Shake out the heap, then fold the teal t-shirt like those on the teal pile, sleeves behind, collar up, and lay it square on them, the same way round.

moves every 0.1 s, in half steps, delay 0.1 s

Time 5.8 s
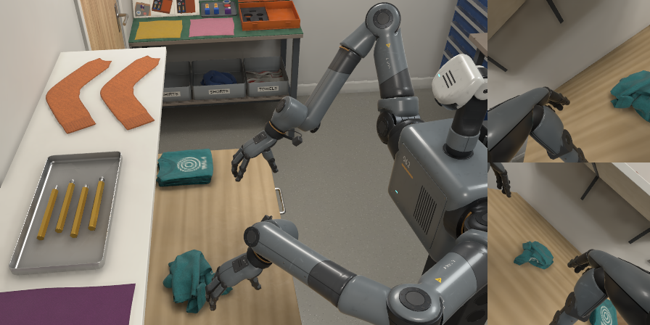C540 R506745529500600500402500478096t517487622i529606624m506607625r482607621e594645569 L489758431499600500598501522096t517513622i529394623m506393625r482393621e570693369

hold
R495506490t500506502i499494501m500494500r501494500
R490514475500498500500t500511502i499489501m500488500r501488500e473530529
R482524459500494500500t500511501i499489501m500488500r501488500
R475532448500492500500t500511500i500495500m500489500r501489500
R473536444500494500500t500503500i500495500m500495500r500495500e435548514
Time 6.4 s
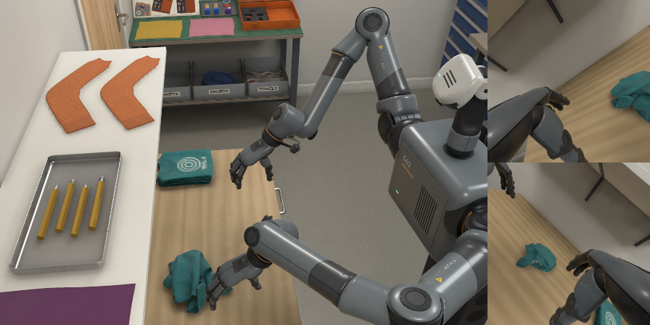C540 R503749522500600500403500475081t517498624i528595625m506596625r483595621e589650574 L489758431499600500598501522096t517513622i529394623m506393625r482393621e570693369

R473536444500494500500t500504500m500496500r500497500e434524484
R477538444500492502500t500506500i500496500r500499500e433512466
R476544440498492502500t500500499i500499500m500499500e433520466
R474550438498492500500t500503500i500497500m500498500e430530464
R475554442498490500500t500498500i500499500m500499500
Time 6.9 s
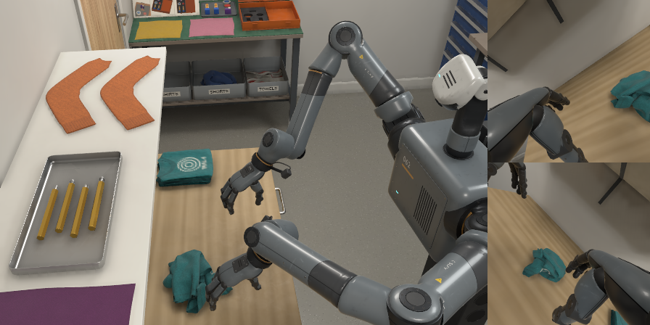C540 R496760507500600501405500470070t517504623i528591625m506591625r483591621e570658570 L489758431499600500598501522096t517513622i529394623m506393625r482393621e570693369

R475556442498490500500m500499500
R479558444498490500500i500501500m500501500e442544461
R486546455e460548484
R494522478e482532500
hold
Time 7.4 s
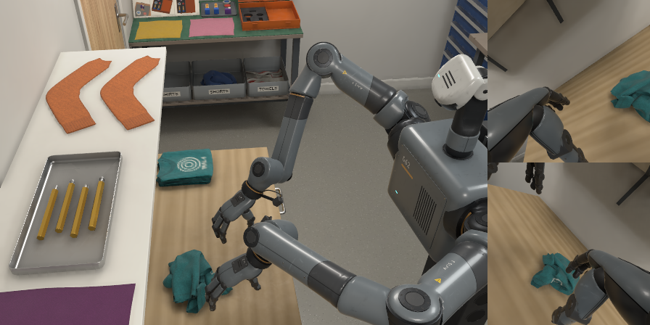C540 R489773494501600500407501463071t517503624i527590625m506590625r483591621e554668559 L489758431499600500598500522096t517513622i529394623m506393625r482393621e570693369

hold
hold
R500500498500498500500
R498500500500500500500
R495496511500504500500
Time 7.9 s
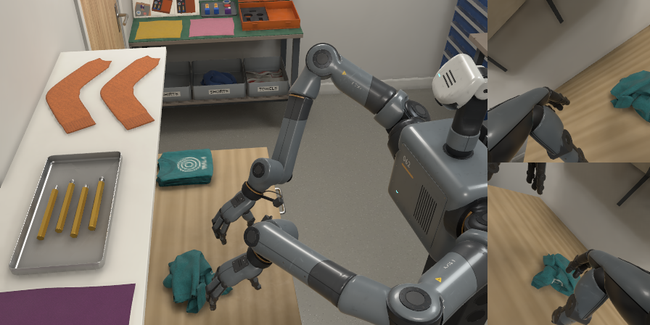C540 R489773494500600500407500463071t517503624i528590625m506591625r483591621e554669560 L489758431499600500598500522096t517513622i529394623m506393625r482393621e570693369

R492492527498510498500
R488488541496516498500
R485484556494522499500e522486518
R482480568492528497500e526480520
R483476578489534495500e531484527
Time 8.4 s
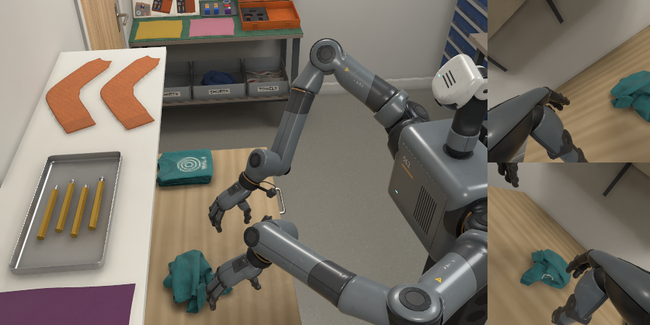C540 R486770504501600496403500477071t517503624i528590625m506591625r483591621e557667563 L489758431500600500598500522096t517513622i529394623m506393625r482393621e570693369

R486476586485540493500e537486535
R490478591481546494500e542490538
R495480595477548492500e546496540
R503486594471552491500e550502544
R510494585465554489500e550510546
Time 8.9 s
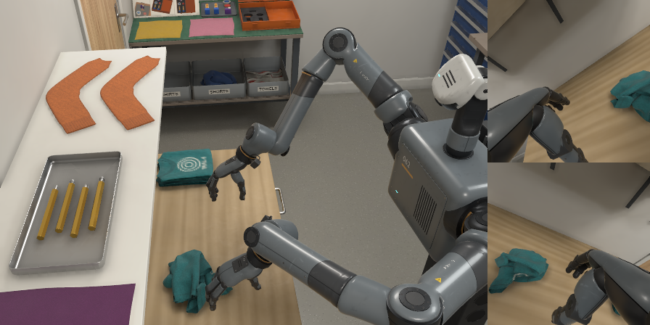C540 R483764528503597476402507517071t517503624i528590625m506591625r483591621e568664573 L489758431500600500598500522096t517513622i529394623m506393625r482393621e570693369

R513498573461552490500e548520546
R512504559459548490500e546526542
R512510543457542492500e540534538
R510518525455538492500e534542537
R507524511463528493500e527554536
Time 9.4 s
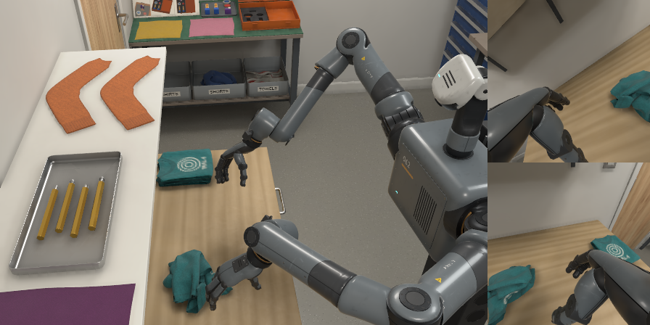C540 R486765543492580440420531551071t517503624i528590625m506591625r483591621e581670586 L489758431499600500598500522096t517513622i529394623m506393625r482393621e570693369

R501528506486506499500e519564532
R494532497509486505500e508570525
R488538479517474508500e496576518
R488544461519470508500e483578510
R488542441521466508500e472574501
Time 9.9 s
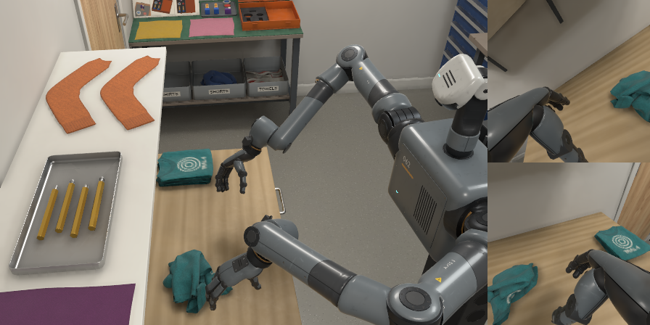C540 R485774541495577437417531545071t517503624i528590625m506591625r483591621e585688593 L489757431499600500598501522096t517513622i529394623m506393625r482393621e570693369

R487540427521462508500e461572492
R488536413521460508500e452564482
R491532402521458510500e445554475
R493524400523456512500e447548471
R495518398523456512500e442544463
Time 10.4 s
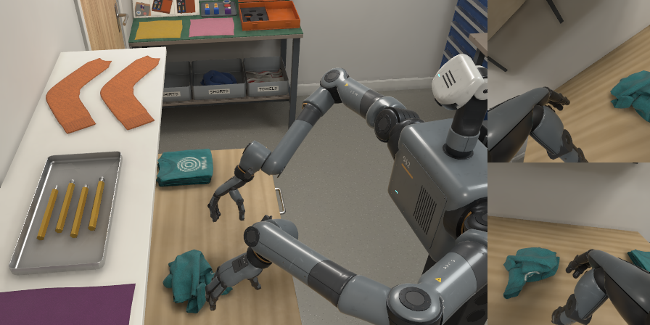C540 R483785518509589455403517515071t517503624i528590625m506591625r483591621e573707590 L489758431499600500597501522096t517513622i529394623m506393625r482393621e570693369

R497512400523456512500e440530459
R499506406523458514500e442520457
R502502411523462514500e448514459
R503498421523464514500e452510458
R502496432521466514500e458504462
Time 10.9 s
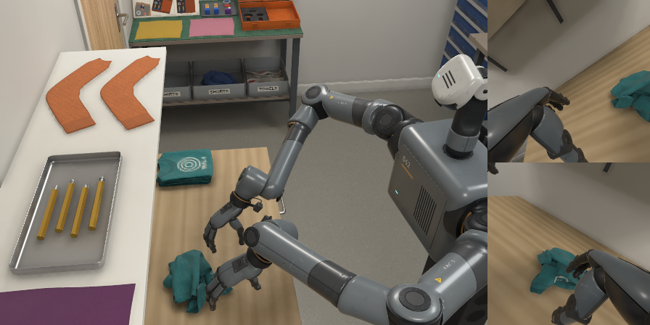C540 R483788493510598481403506478071t517503624i528590625m506591625r483591621e557715579 L489758431499600500597500522096t517513622i529394623m506393625r482393621e570693369

R501494444517472514500e465500465
R502494454515476513500e471498471
R503494464513480509500e478498476
R502496474511486507500e484496483
R501498484507492505500
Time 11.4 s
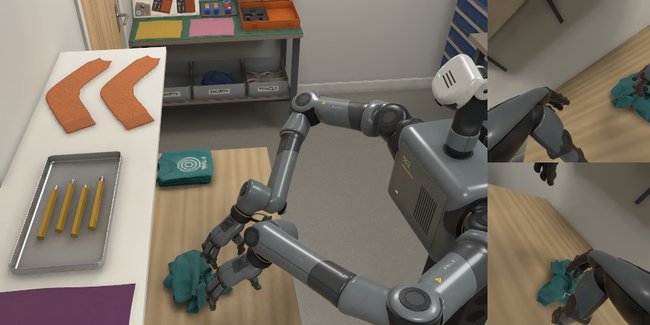C540 R483786480502600498410501456071t517503624i528590625m506591625r483591621e548715570 L489758431499600500598500522096t517513622i529394623m506393625r482393621e570693369

R499498494
hold
hold
R502502500
R502512496
R501524492
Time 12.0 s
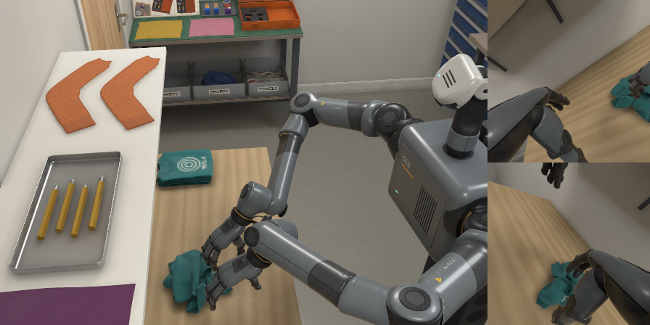C540 R483786479500600500411500454071t517503624i528590625m506591625r483591621e547715568 L489758431499600500598500522096t517513622i529394623m506393625r482393621e570693369

R499538490
R499548490
R499552490
R501554492
R501554494
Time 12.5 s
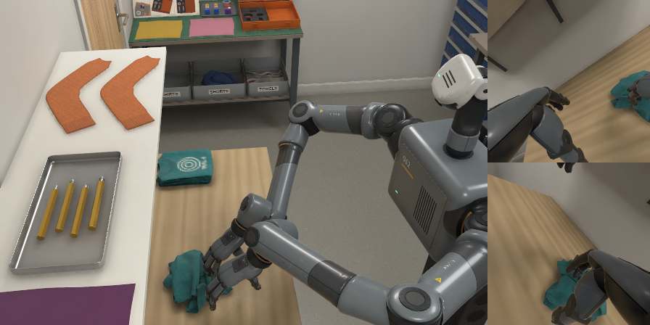C540 R483797477500600500411500454071t517503624i528590625m506591625r483591621e546722565 L489758431499600500598500522096t517513622i529394623m506393625r482393621e570693369

R502554496
R500552498e501524484
R502552500
R500542500
R500530500
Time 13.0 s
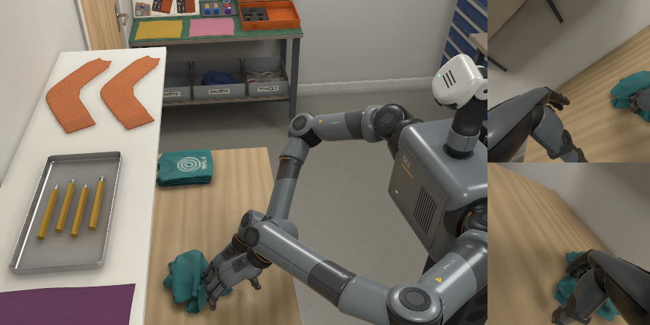C540 R483811475500600500411500454071t517503624i528590625m506591625r483591621e547730560 L489758431499600500598500522096t517513622i529394623m506393625r482393621e570693369

R502516500
hold
hold
hold
Rm500499500
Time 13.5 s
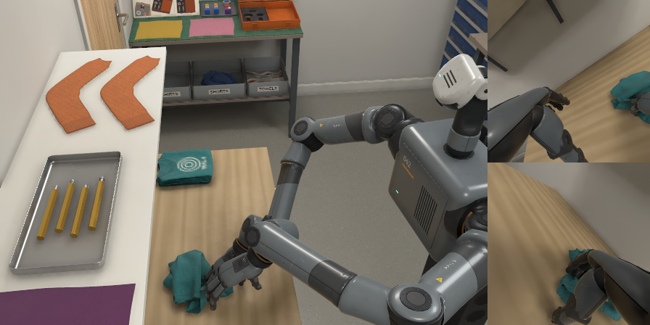C540 R483815475499600500411499454071t517503624i528590625m506591624r483591621e548733559 L489757431499600500598501522096t517513622i529394623m506393625r482393621e570693369

Rt500503500i500497500m500497500r500497500
Rt500505500i500495500m500495500r500495500
hold
Rt500505500i500495500m500495500r501495500
Rt500504500i500495500m500495500r500495500
Rt500504500i500495500m500495500r500495500
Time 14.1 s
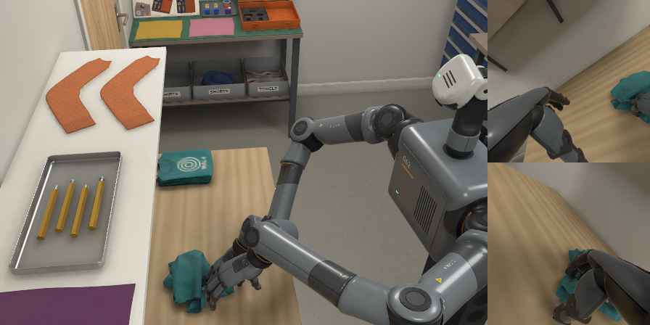C540 R482815475499600500411499454061t517508624i527584625m506587624r484587621e548733559 L489758431499600500598500522096t517513622i529394623m506393625r482393621e570693369

Rt500504500i500495500m500495501r500495500
Rt500504500i500495500m500495501r500495500
Rt500504500i500495500m500495500r500495500
Rt500504500i500495500m500495500r500495500
Rt500504500i500495500m500495500r500495500
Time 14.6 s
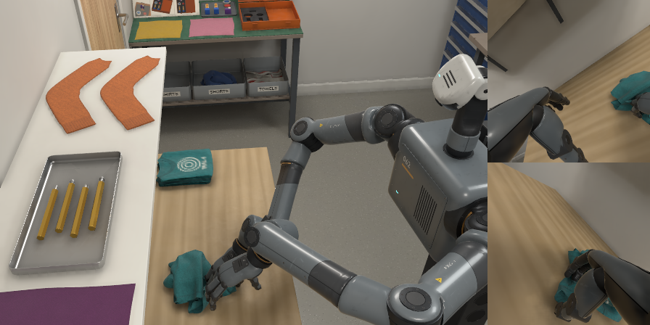C540 R482815475499600500411499454049t517513624i526577625m506581625r484582621e548733559 L489758431499600500598500522096t517513622i529394623m506393625r482393621e570693369

Rt500504500i500495500m500495500r500495500
Rt499504500i500495500m500495500r500495500
Rt499504500i500495500m500495500r500495500
Rt500504500i500495500m500495500
Rt500504500i500495500m500496500r500496500
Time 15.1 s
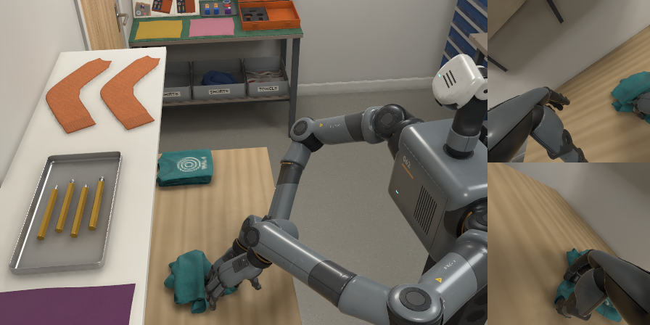C540 R482815475499600500411499454037t517519624i526570625m506575624r485577620e548733559 L489758431499600500598500522096t517513622i529394623m506393625r482393621e570693369

Rt500504500i500495500m500496500r500496500
Rt500504500i500495500m500496500r500496500
Rt500505500i499495500m500496501r500496500
Rt500505500i499495500m500496501r500496501
Rt500505500i499494500m500496500r500496501
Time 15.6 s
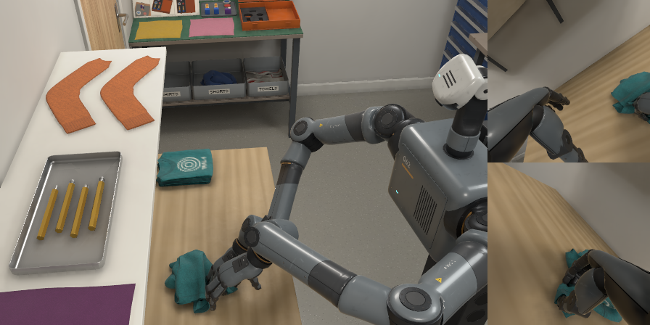C540 R482815475499600500411499454025t517524624i525562625m506569624r485573620e548733559 L489758431499600500598500522096t517513622i529394623m506393625r482393621e570693369

Rt500505500i499494500m500495500r500496500
Rt500505500i499494500m500495500r500494500
Rt500505500i499494500m500495500
Rt500505500i499494500m500495500r500495500
Rt500505500i499493499m500495500r500495500
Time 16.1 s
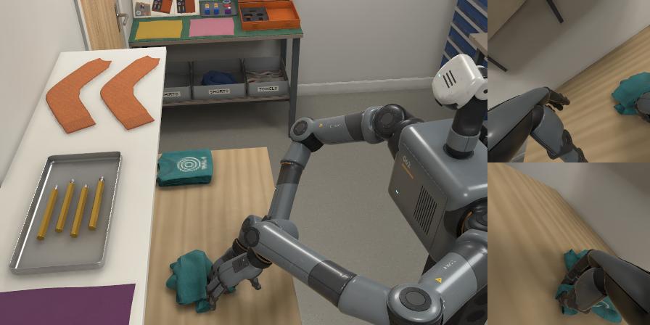C540 R482815475499600500411499454011t517531624i524554625m506563625r486567621e548732559 L489758431499600500598500522096t517513622i529394623m506393625r482393621e570693369

Rt500506500m500495500r500495500
Rt500506500m500495500r500495500
Rt500508499m500495500r500494500
Rt500503499m500495500r501494500
Rm500495500r501494500
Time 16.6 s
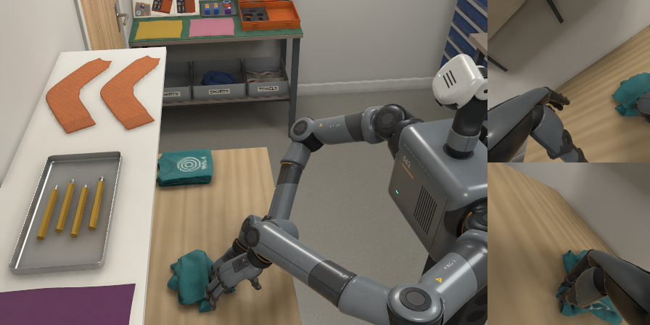C540 R482815475499600500411499454003t516535625i524551625m506557625r486561621e548732559 L489758431499600500598501522096t517513622i529394623m506393625r482393621e570693369

Ri500498500m500494500r501494499
Rm500494500r501494499
R502506502500500498500m500494500r501494499
Rt501512496i500495498m500498498r501492500
Rt503528490i499487494m500494496
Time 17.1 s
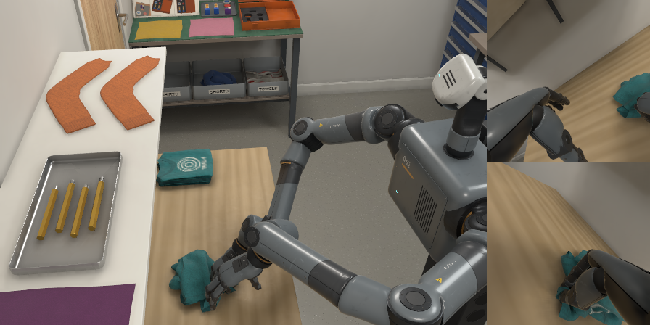C540 R482815475499600500411499454001t516533625i524549625m506551625r487554621e548732559 L489758431499600500598500522096t517513622i529394623m506393625r482393621e570693369

Rt506540481i498480490m500491494
Rt506543478i498478488m500489494
hold
hold
Ri498478488
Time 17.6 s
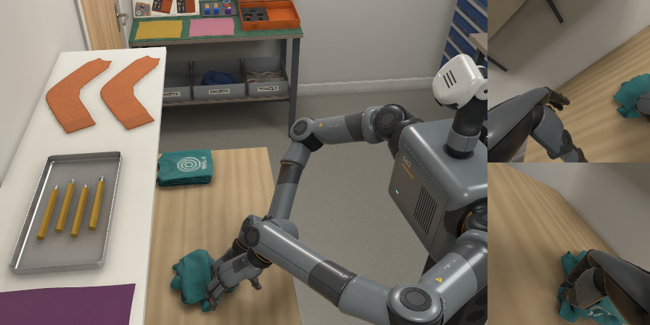C540 R482815475499600500411499454000t515536624i524549624m506551624r487549622e548732559 L489758431499600500598501522096t517513622i529394623m506393625r482393621e570693369

hold
Rt507540479
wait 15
R500492504498500500500
R501476508498500502500
R501456508497500506500
R501440508495500509500
R501434510495500509500
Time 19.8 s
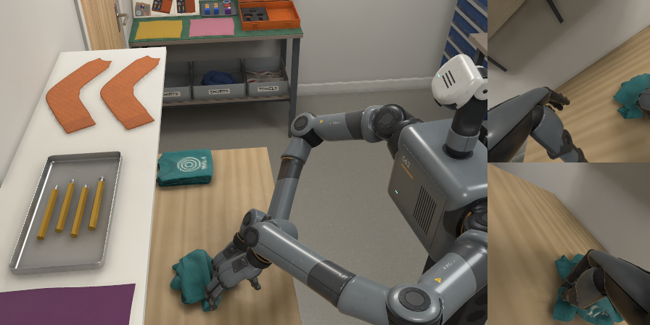C540 R483808476496600498412496454000t515537624i524549624m506551624r487548621e549730562 L489758431500600500598500522096t517513622i529394623m506393625r482393621e570693369

R501434510495500509500
R501434508495500511500e509468529
R501436508495500511500
R501436510495500509500
R501438510495500509500
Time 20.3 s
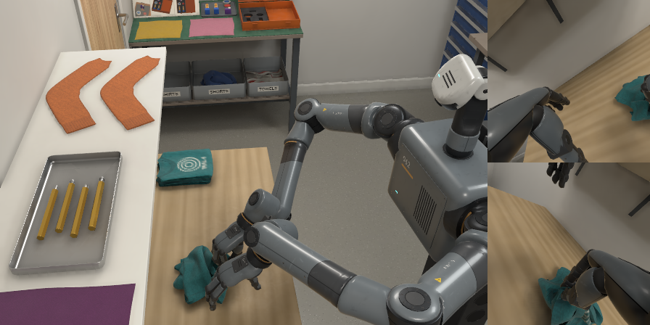C540 R482790479486599493412485454000t515537624i524548624m506551624r487548622e551723570 L489758431500600500598500522096t517513622i529394623m506393625r482393621e570693369

R501448506497500506500
R500462504498500504500
R498482502498500504500
R500494500
R500500500500500500500
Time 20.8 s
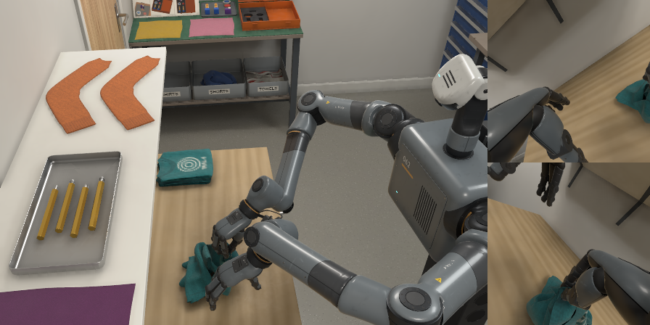C540 R482780480481598490413479455000t515537624i524548624m506551624r487548622e554718575 L489758431499600500598500522096t517513622i529394623m506393625r482393621e570693369

hold
hold
hold
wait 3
R500482504498500504500
R503460506495500511500
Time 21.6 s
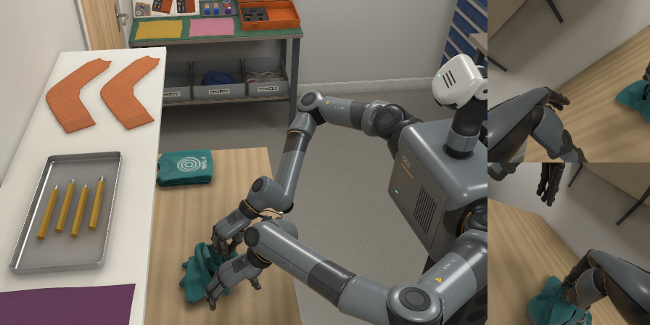C540 R482779480481598490413479455000t515537624i524548624m506551624r487548622e554718575 L489758431499600500598500522096t517513622i529394623m506393625r482393621e570693369

R503438510491500515500e518476522
R503422510490500519500e520470524
R503416510490500521500
R503416510490500521500
R503416510490500521500
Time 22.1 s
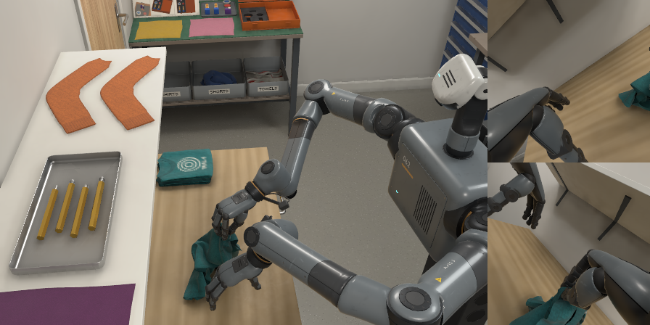C540 R482757483463591481419459458000t515537624i524548624m506551625r487548622e561710582 L489758431500600500598500522096t517513622i529394623m506393625r482393621e570693369

R503418510490500519500
R501416508488500519500
R501416508488500521500e522468516
R501418510490500521500
R501416508490498521500
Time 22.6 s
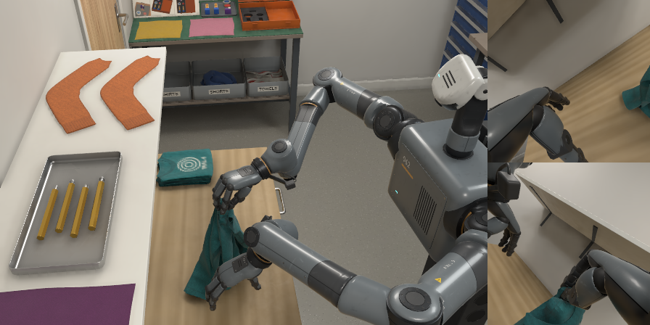C540 R482736485448581473428442463000t515537624i524548624m506551625r487548622e566704587 L489758431500600500598500522096t517513622i529394623m506393625r482393621e570693369

R501418508492500519500
R501416508492500517500
R501416506492500517500
R501418506492500519500
R499418508490500519500e516470504
